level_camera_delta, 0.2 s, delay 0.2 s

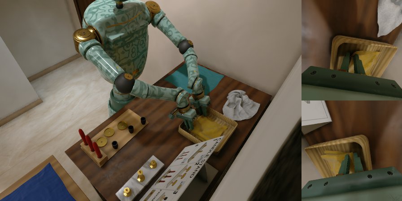R 200 867 625, 32 90 -28, -66 43 62, 14. L 292 866 720, 32 90 -28, 67 -43 -60, 14. Base. Camera 897, -2 72 69, 100 2 0

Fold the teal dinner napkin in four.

R499497501500500500500 L500498500500500500500
